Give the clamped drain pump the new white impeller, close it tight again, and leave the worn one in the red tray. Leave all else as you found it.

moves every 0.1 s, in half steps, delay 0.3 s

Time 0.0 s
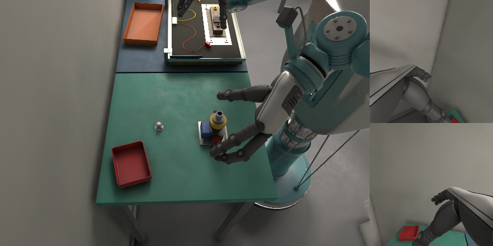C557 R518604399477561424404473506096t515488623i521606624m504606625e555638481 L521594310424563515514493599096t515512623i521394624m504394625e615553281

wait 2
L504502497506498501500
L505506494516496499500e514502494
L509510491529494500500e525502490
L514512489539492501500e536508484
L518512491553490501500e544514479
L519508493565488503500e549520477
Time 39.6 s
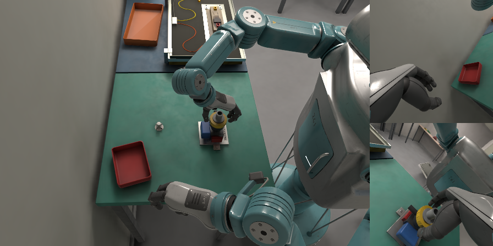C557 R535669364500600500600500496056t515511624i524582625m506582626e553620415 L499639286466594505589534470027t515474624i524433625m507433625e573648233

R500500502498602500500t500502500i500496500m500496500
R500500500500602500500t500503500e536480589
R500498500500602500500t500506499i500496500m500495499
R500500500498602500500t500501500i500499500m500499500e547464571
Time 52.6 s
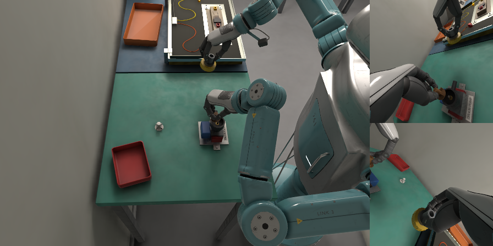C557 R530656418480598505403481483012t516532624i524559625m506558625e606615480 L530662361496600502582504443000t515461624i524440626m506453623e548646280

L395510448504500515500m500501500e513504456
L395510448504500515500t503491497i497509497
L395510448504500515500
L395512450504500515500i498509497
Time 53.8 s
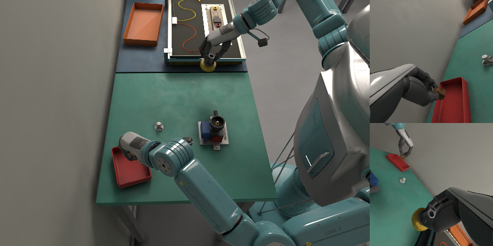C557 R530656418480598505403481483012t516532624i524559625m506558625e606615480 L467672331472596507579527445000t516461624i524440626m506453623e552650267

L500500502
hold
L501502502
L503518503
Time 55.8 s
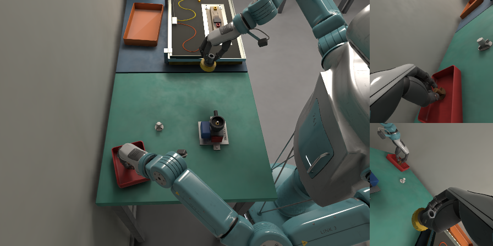C557 R530656418480598505403481483012t516532624i524559625m506558625e606615480 L465685331470595507578528444004t515463624i524438626m506452623e553656268

Lt500507500i500496500m500486501
Li500500499m500491501
Li500502500
hold
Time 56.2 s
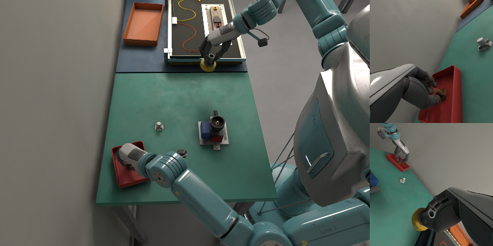C557 R530656418480598505403481483012t516532624i524559625m506558625e606615480 L465685331470595507578528444019t515470624i524432626m506440624e553656268

L500498500
L502482500
L507464504t500503500i500498499m500497500
L515448516502496499500i500497499
L521444532503490497500i500497500m500497500
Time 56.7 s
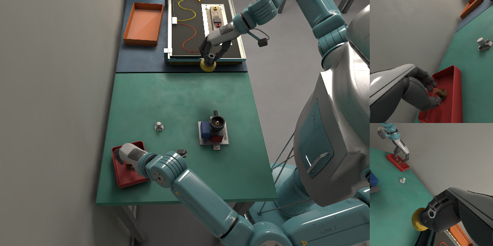C557 R530656418480598505403481483012t516532624i524559625m506558625e606615480 L465685331471595507578528444024t515473624i524434626m506434625e553656268

L533462559508480494500
L541486584513468491500
L547502596513460489500
L547504596513460489500
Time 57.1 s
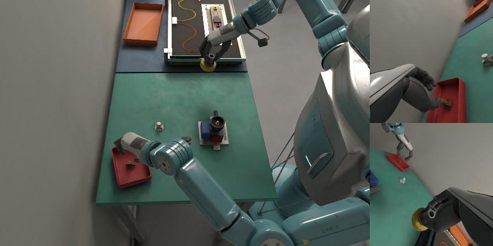C557 R530656418480598505403481483012t516532624i524559625m506558625e606615480 L468674336472596507581528448030t515475624i524431625m506431625e552652269

L545506593511460488500
L542510588508462485500e496494592
L534522572500472482500e500484586
L521532550495482478500e501476572
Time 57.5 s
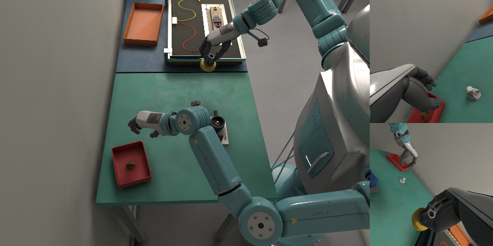C557 R530656418480598505403481483012t516532624i524559625m506558625e606615480 L478674355477597510594525476030t515475624i524430625m506431625e550654282

L511534530491492479500e502474552
L504526515492498484500e500478535
L501514504496500491500
L500504500499500498500
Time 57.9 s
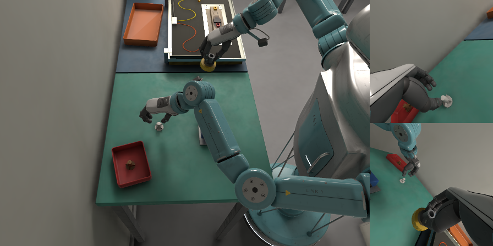C557 R530656418480598505403481483012t516532624i524559625m506558625e606615480 L485679369489599506599511494030t515475624i524430625m506431625e550651300

Rt501514495i497490496
L500500500
hold
hold
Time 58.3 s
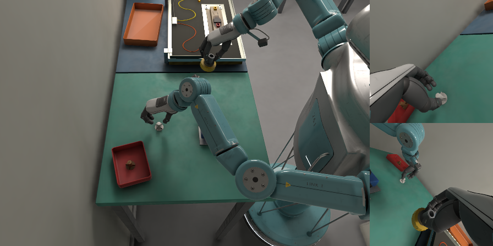C557 R530656418480598505403481483012t516532624i524559625m506558625e606615480 L486682370495600502600505494030t515475624i524430625m506431625e550649305

Rt501513497i499492498m500496499
Rt500510498i500494498m500497499
hold
Ri499493497
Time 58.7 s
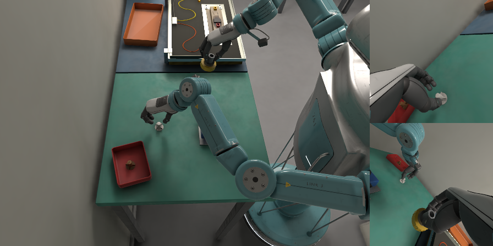C557 R530656418480598505403481483013t515531624i523559625m506558625e606615480 L486682370495600502600505494030t515475624i524430625m506431625e550649305

hold
hold
hold
L500508500498500493500t500498500i500501500m500501500
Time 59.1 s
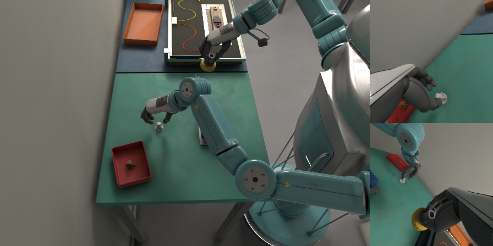C557 R530656418480598505403481483013t515531624i524559625m506559626e606615480 L486682370495600502600505494030t515475624i524430625m506431625e550649305

L502516499494500490500t500494499i500503499m500502499e500488510
L502520499496500493500t500496500i500505500m500505500e499490506
L500520500t500499500i500501500m500501500e500496500
Rt502511497i499494498m500496498 L500514500t500496500i499502500m500502500
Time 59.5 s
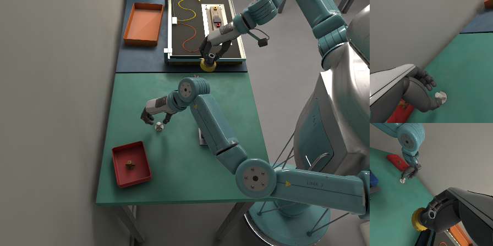C557 R530656418480598505403481483013t514531624i524559625m506559626e606615480 L486684370499600500600501494027t515473624i524432625m506431625e550648306

L500506500t500501500i499500500m500499500
Lt500497499i500503499m500502499
Lt500500501i501501500m500501500
Lt500498501i501503501m500504501
